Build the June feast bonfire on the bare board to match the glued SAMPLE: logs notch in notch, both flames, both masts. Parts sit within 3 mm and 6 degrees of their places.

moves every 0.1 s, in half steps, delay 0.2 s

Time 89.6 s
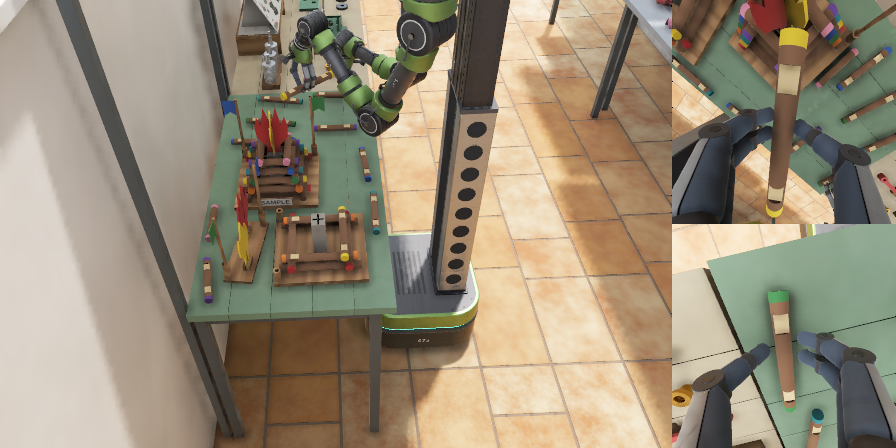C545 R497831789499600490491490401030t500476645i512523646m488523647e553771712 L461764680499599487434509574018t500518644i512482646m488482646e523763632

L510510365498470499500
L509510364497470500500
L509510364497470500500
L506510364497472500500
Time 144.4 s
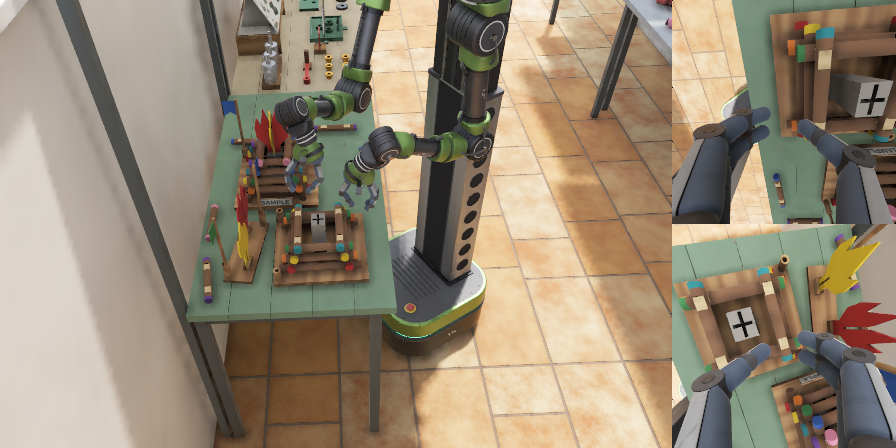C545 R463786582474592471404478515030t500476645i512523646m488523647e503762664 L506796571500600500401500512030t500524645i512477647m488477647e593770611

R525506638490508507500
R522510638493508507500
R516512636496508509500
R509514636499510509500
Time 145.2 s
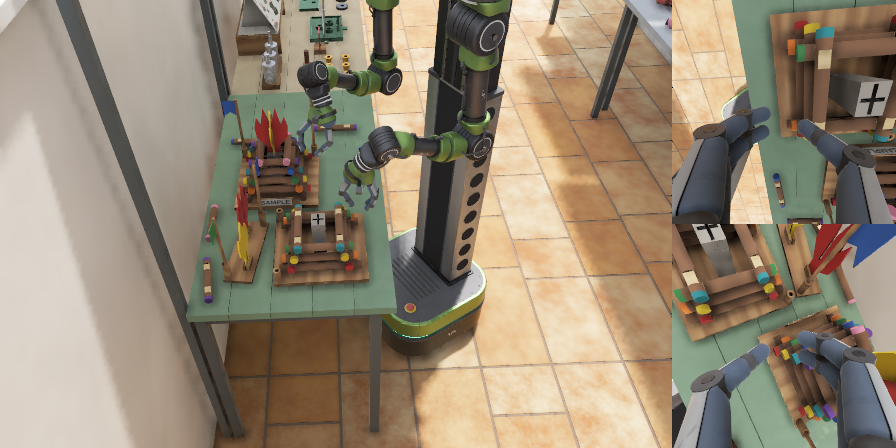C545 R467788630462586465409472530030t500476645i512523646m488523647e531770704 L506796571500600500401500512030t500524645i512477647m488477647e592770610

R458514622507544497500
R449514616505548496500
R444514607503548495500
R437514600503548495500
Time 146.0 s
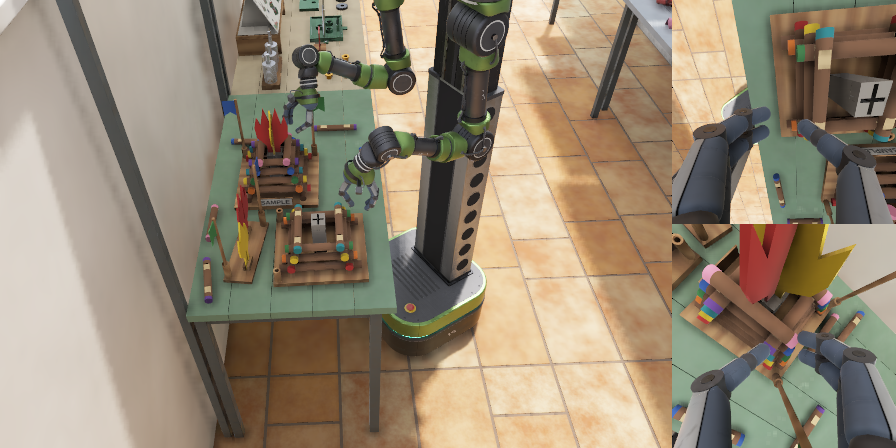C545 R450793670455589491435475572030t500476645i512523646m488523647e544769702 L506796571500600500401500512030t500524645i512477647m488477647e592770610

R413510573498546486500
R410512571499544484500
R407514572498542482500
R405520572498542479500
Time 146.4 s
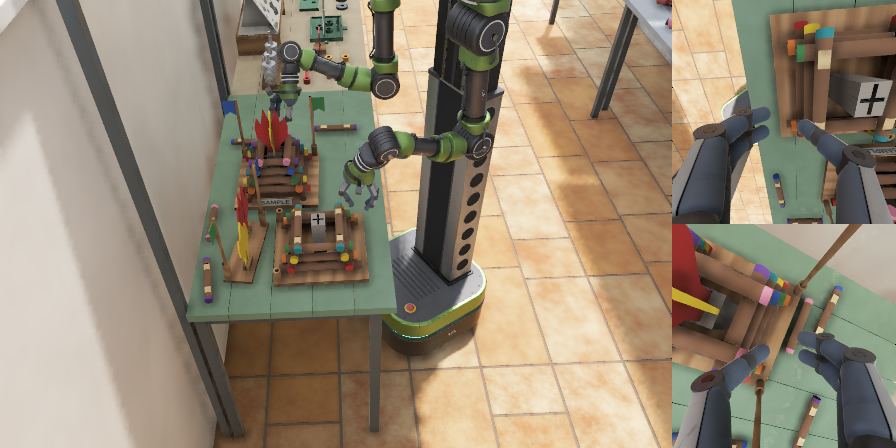C545 R435795683462592502456480587030t500476645i512523646m488523647e531771699 L506796571500600500401500512030t500524645i512477647m488477647e592770610

R403528574499538474500
R403536574499536470500
R407548572500530466500
R414560566500526466500
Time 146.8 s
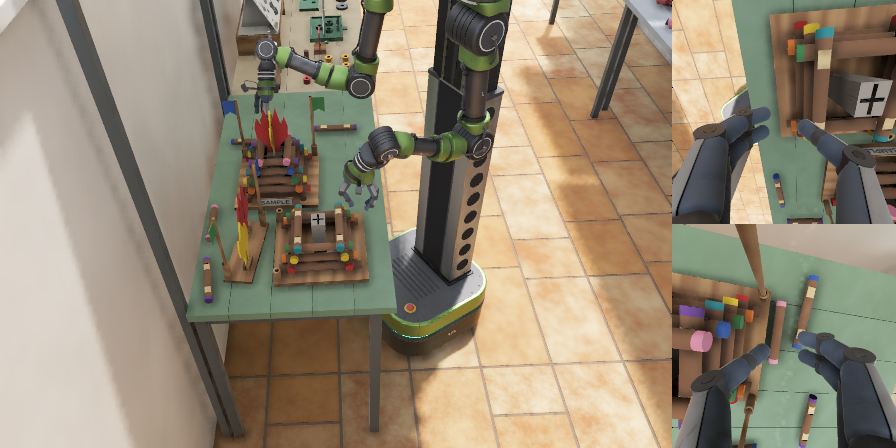C545 R418799696477597509476486596030t500476645i512523646m488523647e511770700 L506796571500600500401500512030t500524645i512477647m488477647e592770610

R424578559499526474500
R435592550498530486500
R455602536499530494500
R474600523500524500500
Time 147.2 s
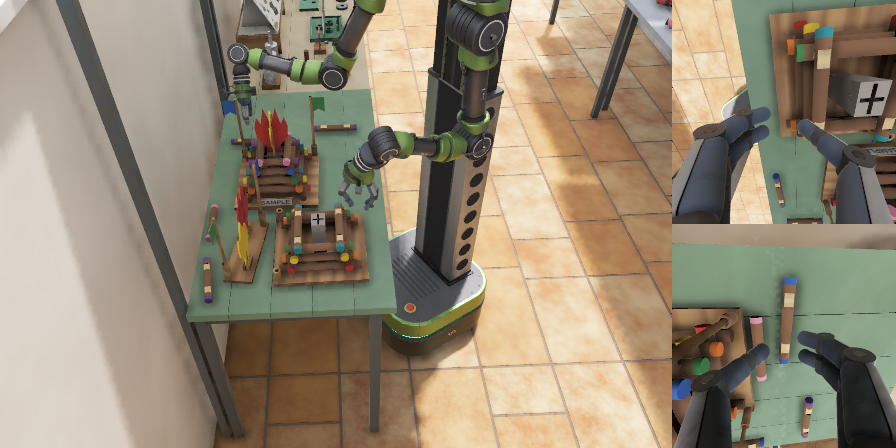C545 R403811708498599510491490599030t500476645i512523646m488523647e489763704 L505796571500600500401500512030t500524645i512477647m488477647e593770610

R489584512502514501500
R498562503
R503534500500502503500
R503514500
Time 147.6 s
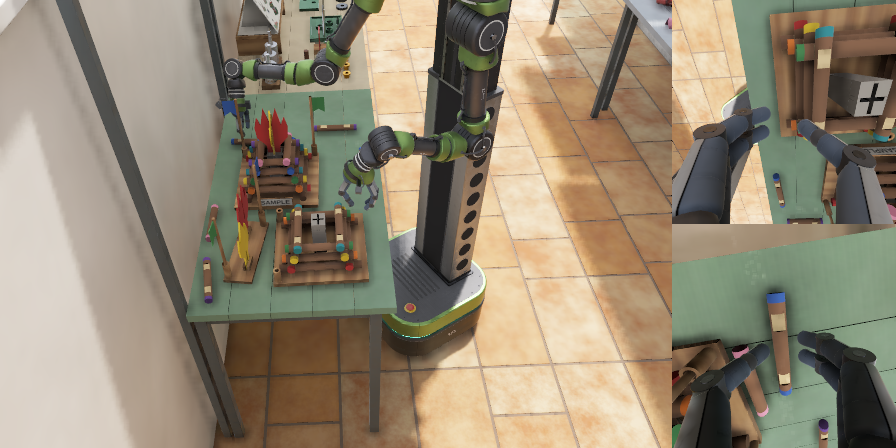C545 R397828712502599510504490599030t500476645i512523646m488523647e482760707 L506796571500600500401500512030t500524645i512477647m488477647e593770611

hold
hold
hold
hold
hold
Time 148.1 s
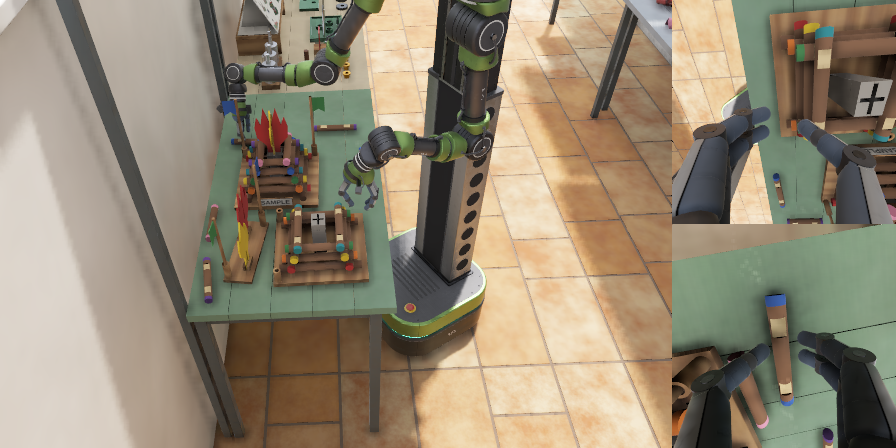C545 R397831712501600510505490599030t500476645i512523646m488523647e482760707 L505796571500600500401500512030t500524645i512477647m488477647e593770611

hold
R502498497
R503498495
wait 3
R503508500
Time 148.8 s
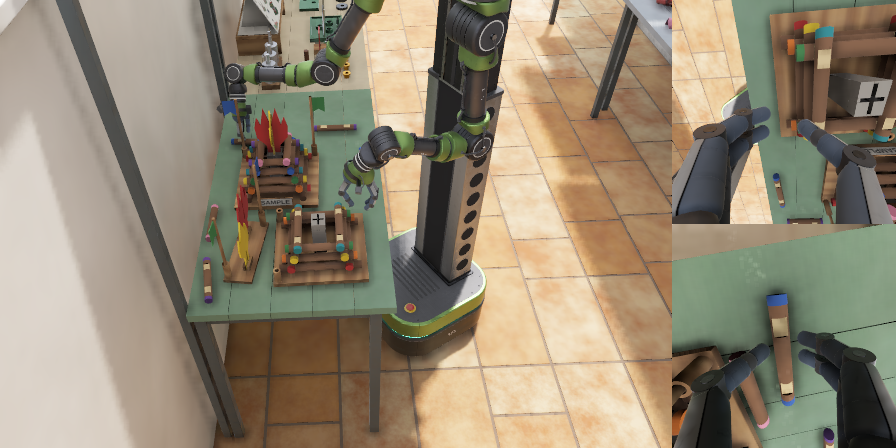C545 R397831711501600510505490599030t500476645i512523646m488523647e482760707 L505796571500600500401500512030t500524645i512477647m488477647e593770610

R501520498
R502532497503500500500
R502538497
R501534498
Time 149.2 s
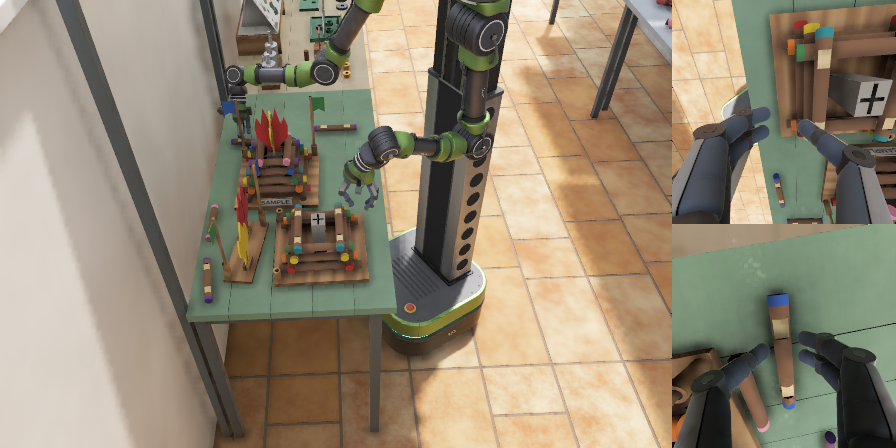C545 R397834711501599510505490599030t500476645i512523646m488523647e481760707 L505796571500600500401500512030t500524645i512477647m488477647e593770610

R503526500
R503514500
hold
Rt500500501
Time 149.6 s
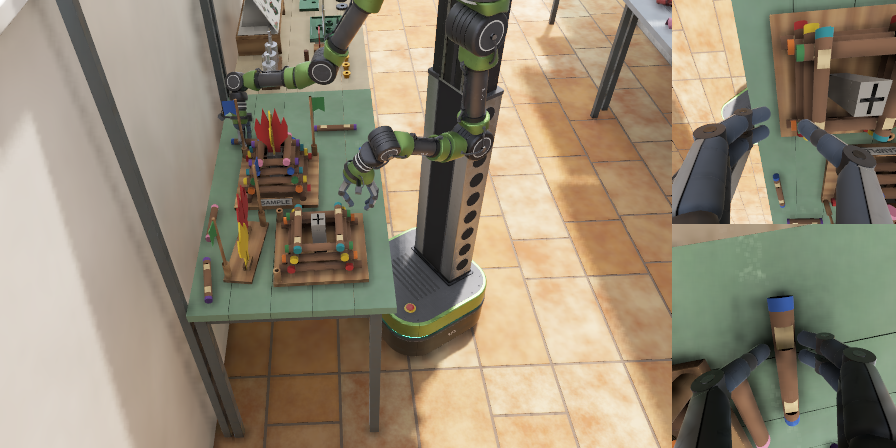C545 R397839711501599511504489599030t500476645i512523646m488523647e480759707 L505796571500600500401500512030t500524645i512477647m488477647e593770610

Rt500502501i500496500m500496500
Rt500503501m500495500
Rt500504500i500496500m500495500
R503504502t500505500i500496500m500495500
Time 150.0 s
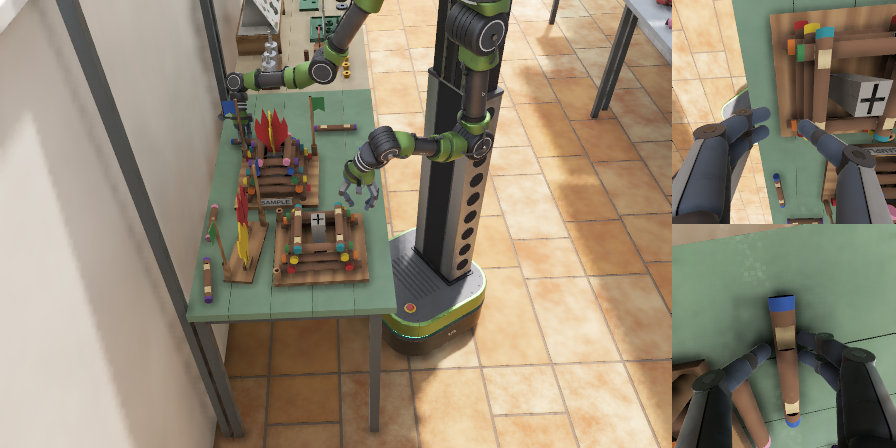C545 R397839711501599511504489599028t500477645i512522646m488522647e480759707 L506796571500600500401500512030t500524645i512477647m488477647e593770611

Rt500505500i500496500m500495500
Rt500499500i500496500m500499500
Rt500508497i500495498m500493497
Rt500517493i500489496m500487495
Rt500524489i500484493m500482492
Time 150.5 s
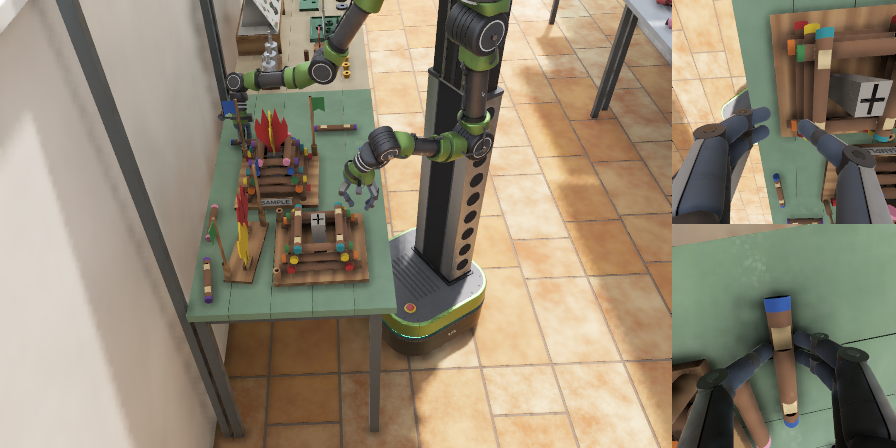C545 R397839711501599511504489599021t500479646i512518647m488518647e480759707 L506796571500600500401500512030t500524645i512477647m488477647e593770610

Rm500483493
Rt500522491m500482493
Rt500521491
hold
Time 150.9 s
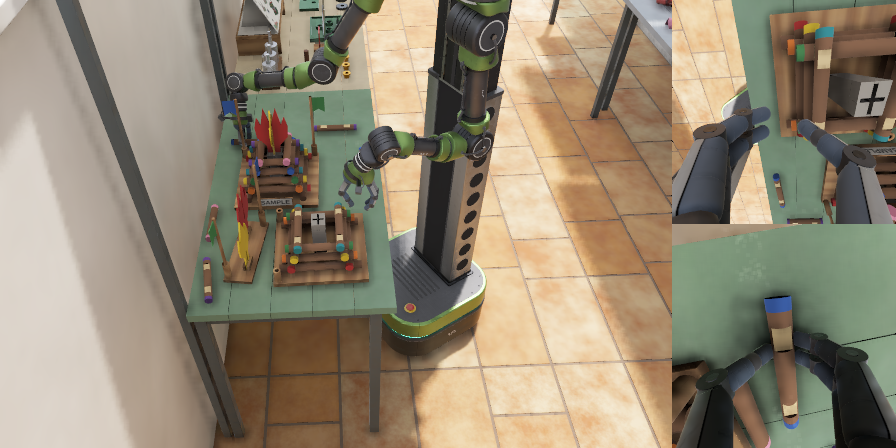C545 R397840711501599511504489599018t500481644i512517646m488517646e480759707 L506796571500600500401500512030t500524645i512477647m488477647e593770610

R504498501
R504492501
R503480500
R502464501
R503436500
R503410500
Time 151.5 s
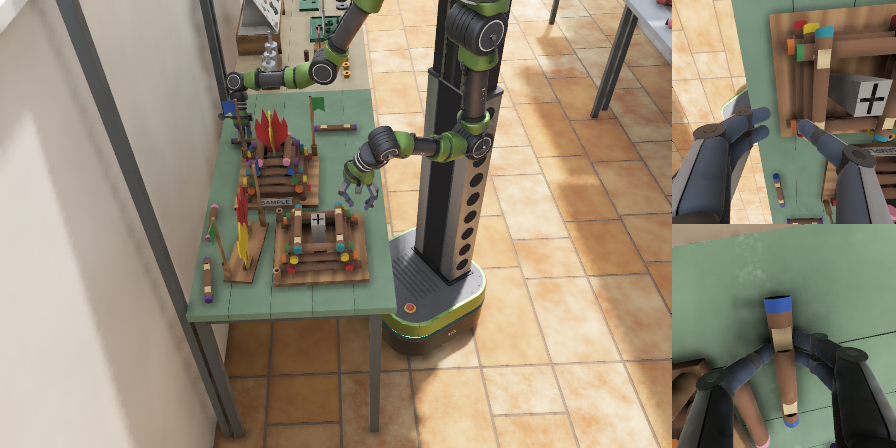C545 R397838711501599511505489599018t500481644i512517646m488517646e480759707 L505796571500600500401500512030t500524645i512477647m488477647e593770610

R504386498
R505374496
R507366493
R509364491
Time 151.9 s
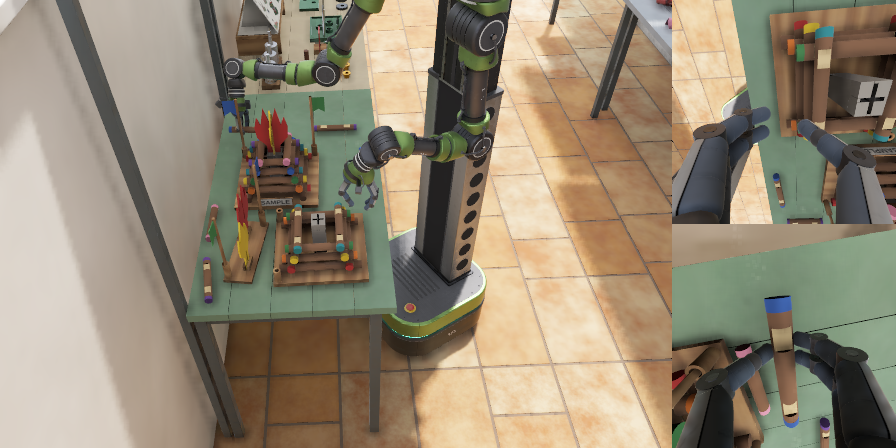C545 R398822711500599511505489599018t500481644i512517646m488517646e483761706 L505796571500600500401500512030t500524645i512477647m488477647e593770611

R511364491499502504500
R515364489499506512500
R520364485497514522500
R526366481495518528500
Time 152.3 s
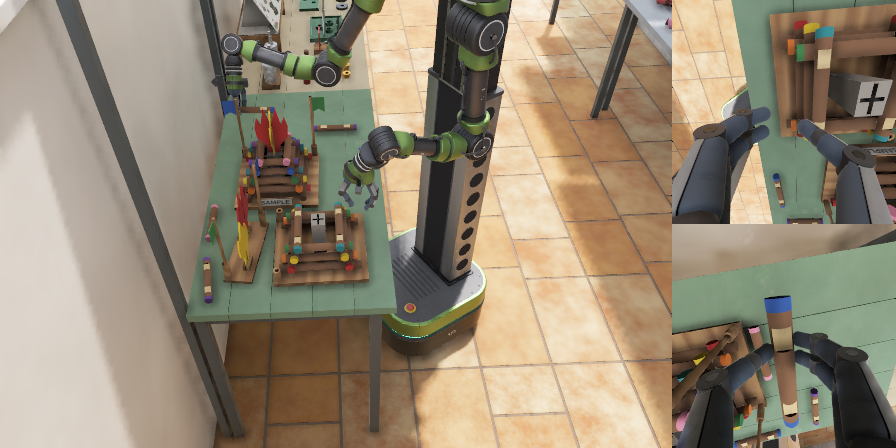C545 R399799710499599511505489599018t500482644i512517646m488517646e483761706 L505796571500600500401500512030t500524645i512477647m488477647e593770610

R531368478491518530500
R534370473486516530500
R540376465483514527500
R547382458481512523500
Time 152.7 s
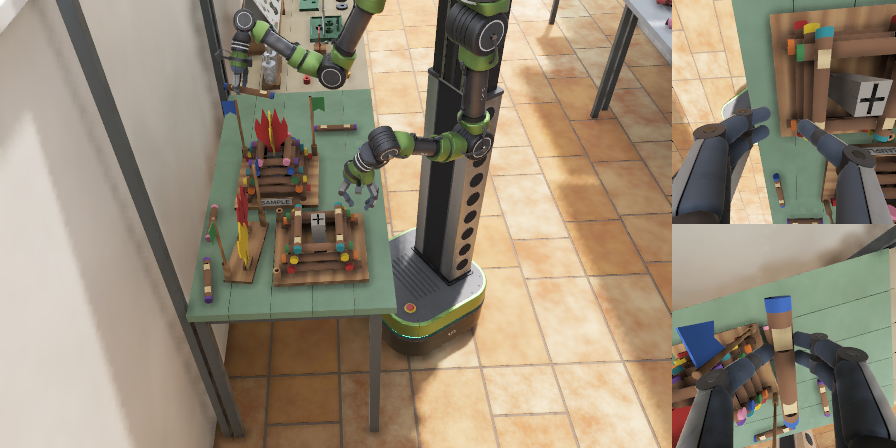C545 R402775706483598508517495598018t500482644i512517646m488517646e488763705 L506796571500600500401500512030t500524645i512477647m488477647e593770610

R558394446477508518500
R571410435476504513500
R582436423478498507500
R590460414483494500500
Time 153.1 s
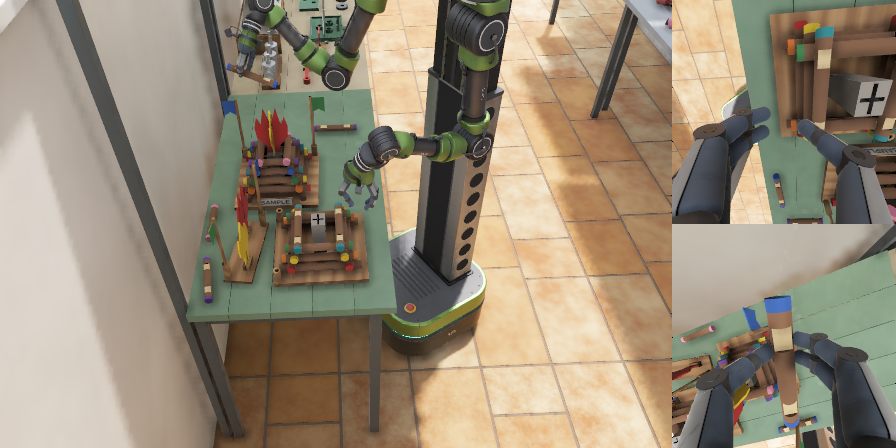C545 R410755698469595498523509597018t500482644i512517646m488517646e491764705 L505796571500600500401500512030t500524645i512477647m488477647e593770610

R593486407489492495500
R592504401493490490500
R587514398496488488500
R584518395499486487500
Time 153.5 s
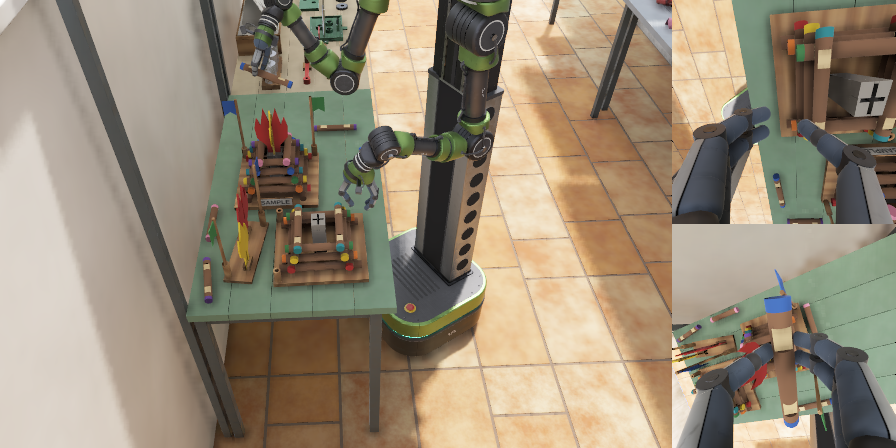C545 R426748683469594488520518596018t500482644i512517646m488517646e498767702 L506796571500600500401500512030t500524645i512477647m488477647e593770610

R579518392503486485500
R574518388506486485500t500520492i500483493
R567516385509486484500
R562516382510486485500
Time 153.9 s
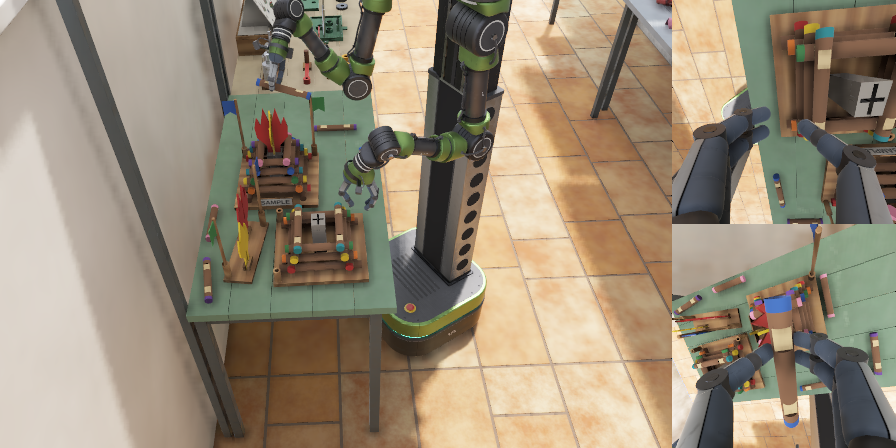C545 R440752664478597487514516598018t500482644i512517646m488517646e506769697 L506796571500600500401500512030t500524645i512477647m488477647e592770610

R555516377510486485500
R549518376513488485500
R543516374515488486500
R538516370516490487500
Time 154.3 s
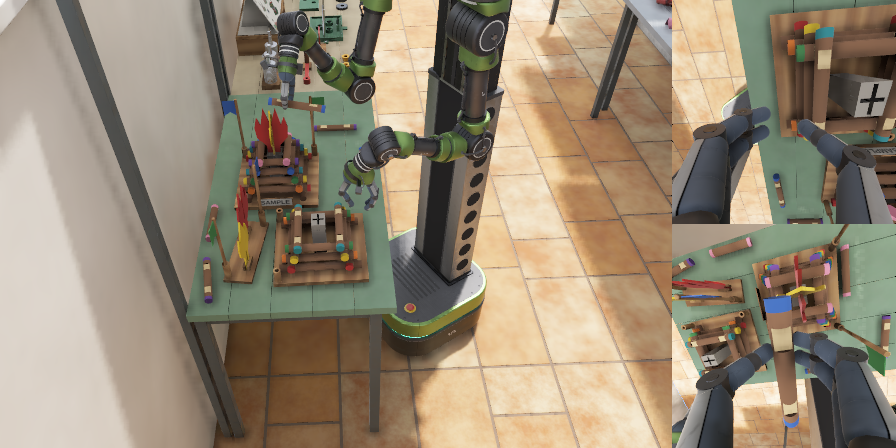C545 R451755643488599493507508599018t500481644i512516646m488517646e507769690 L506796571500600500401500512030t500524645i512477647m488477647e592770610

R532518368516490487500
R528522368518490488500
R524532373517492490500
R524542377512494494500
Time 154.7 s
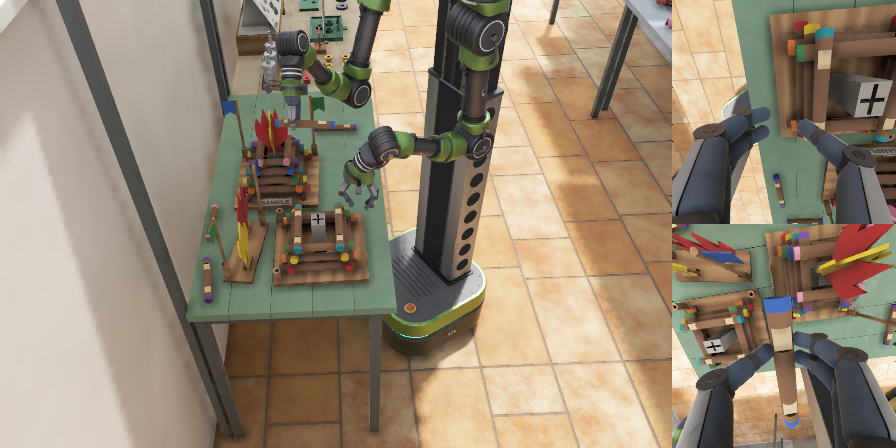C545 R457758620496600503501497600018t500481644i512516646m488517646e503766678 L506796571500600500401500512030t500524645i512477647m488477647e593770610

R522560386505496496500
R521576397
R517594414
R514606429497498500500
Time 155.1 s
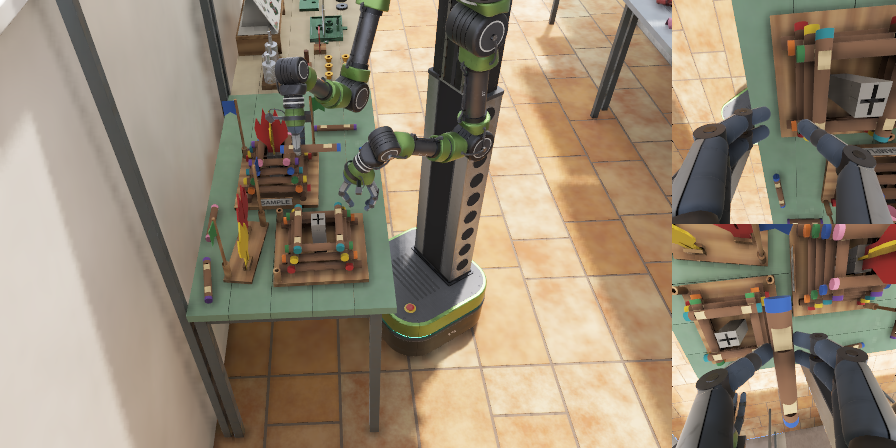C545 R462767598500599511497489599018t500481644i512516646m488517646e501762666 L506796570500600500401500512030t500524645i512477647m488477647e593770611

R509618445
R506624460
R505622476
R501610488
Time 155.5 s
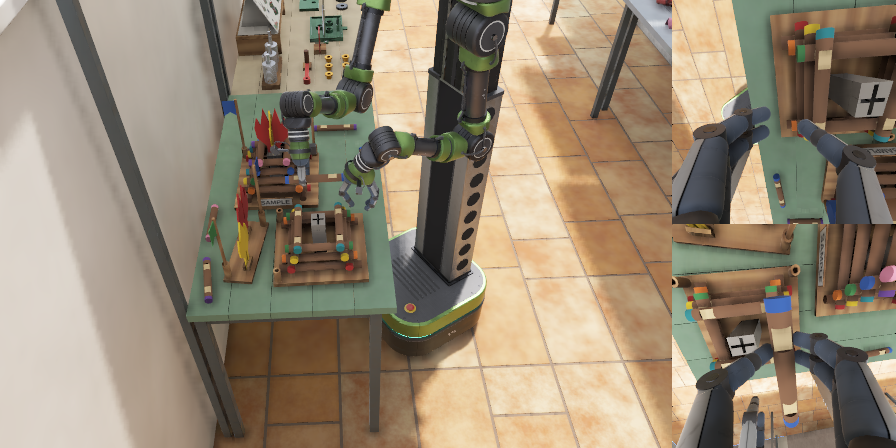C545 R464786585500599511496489599018t500481644i512516646m488516646e504762664 L506796571500600500401500512030t500524645i512477647m488477647e593770611

R500588497
R499562502
R500534503
R500514503
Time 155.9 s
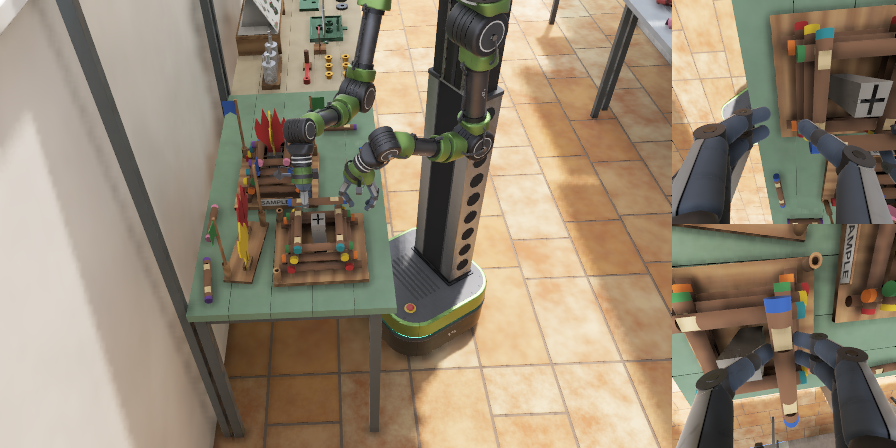C545 R465804582500599511496489599018t500481644i512516646m488516646e507763667 L506796571500600500401500512030t500524645i512477647m488477647e593770611

hold
hold
hold
hold
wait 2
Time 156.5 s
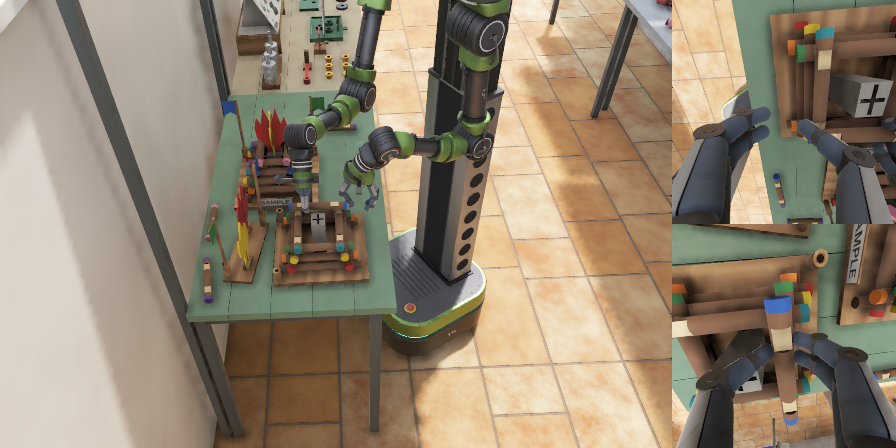C545 R465807582500599510496490599018t500481644i512516646m488517646e507764668 L506796571500600500401500512030t500524645i512477647m488477647e593770611

hold
R499498504
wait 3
R500506503501500496500
R500514503502500494500
R499520502500500493500
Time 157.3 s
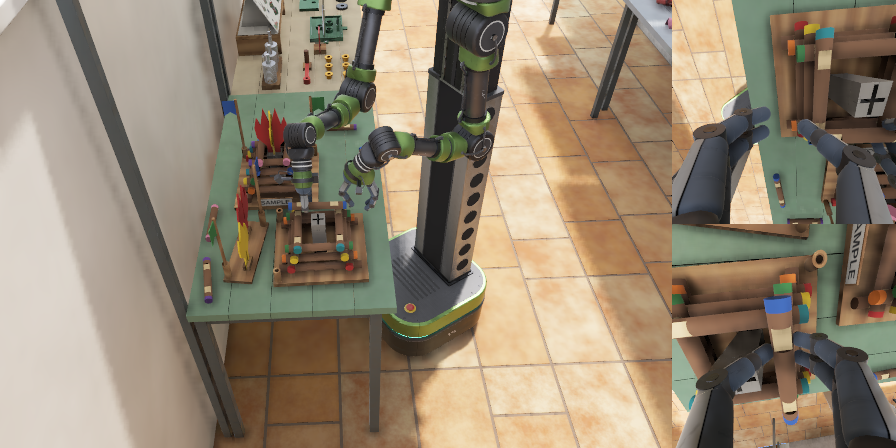C545 R464807583500599510496490599018t500481644i512516646m488517646e507764668 L506796571500600500401500512030t500524645i512477647m488477647e593770611

R500520500t500515495i500487495m500486495
R500518500t500505499i500495499m500495499
R502516501t500499500i500501500m500501500
Rt500498500i500502500m500502500
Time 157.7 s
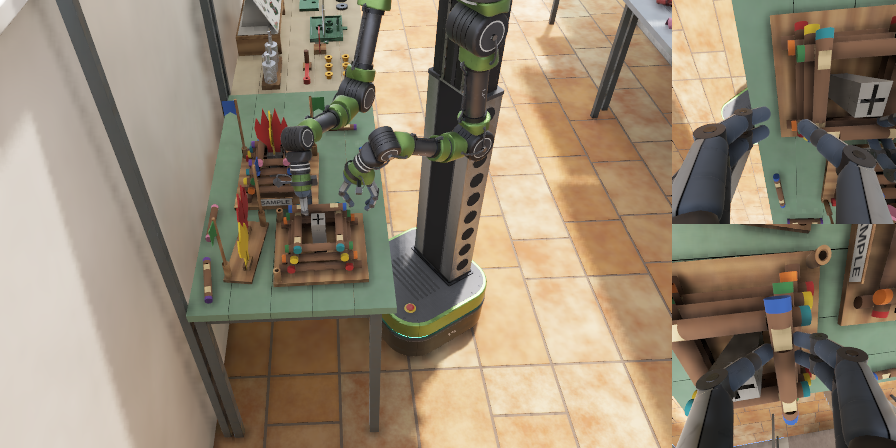C545 R464811583503599511496489599018t500481644i512517646m488517646e506764668 L506796571500600500401500512030t500524645i512477647m488477647e593770611

R503502502t500497500i500503500m500503500
R502488501
R502474501i500502500
R502452501i500502500m500503500
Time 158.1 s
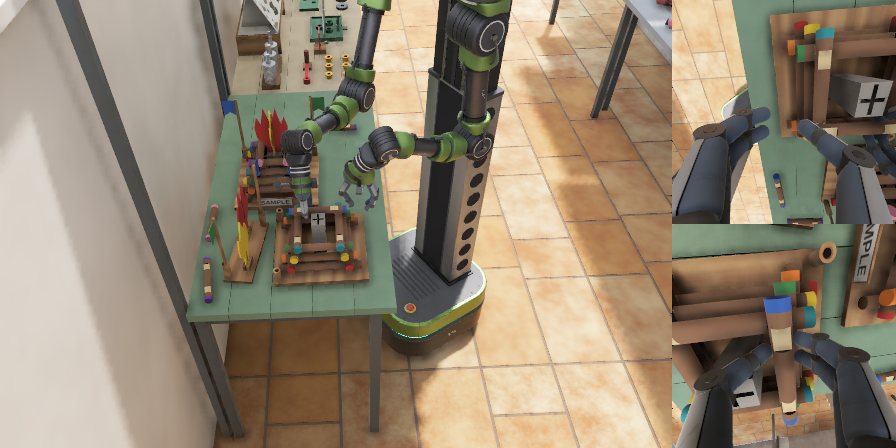C545 R464812583504599511496490599024t500478645i512519646m488519647e506764668 L506796571500600500401500512030t500524645i512477647m488477647e593770611

R502438501i500503500m500503500
R502440501
R500452503t500499500
R500472503
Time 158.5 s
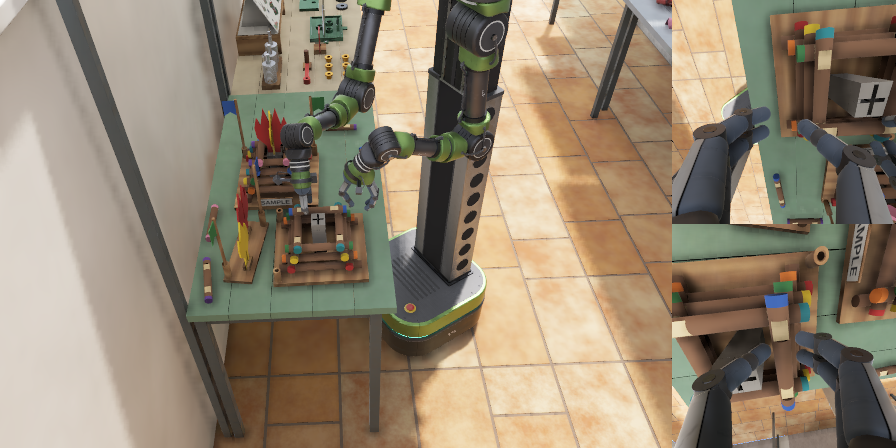C545 R464806583503599510496490599027t500477645i512521646m488522647e506763667 L506796571500600500401500512030t500524645i512477647m488477647e593770611

hold
hold
R502498501
hold
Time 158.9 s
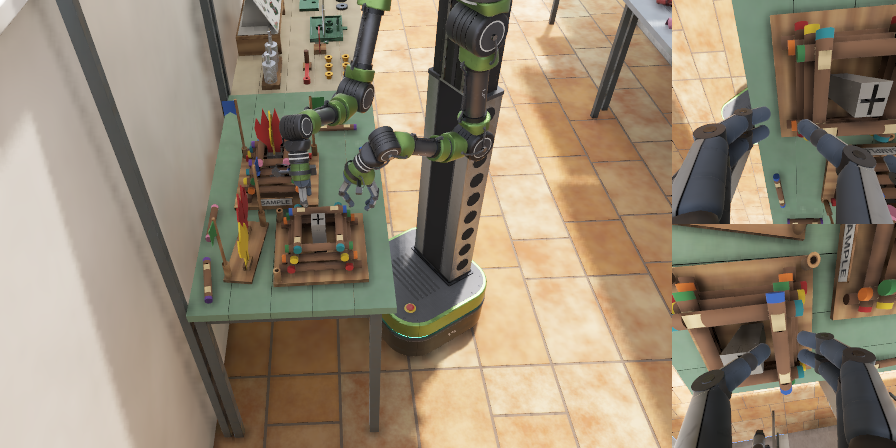C545 R464800583503599510496490599029t500476645i512523646m488523647e505763666 L506796571500600500401500512030t500524645i512477647m488477647e593770611

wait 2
B499504497
B495514486
B489528471
B485541458
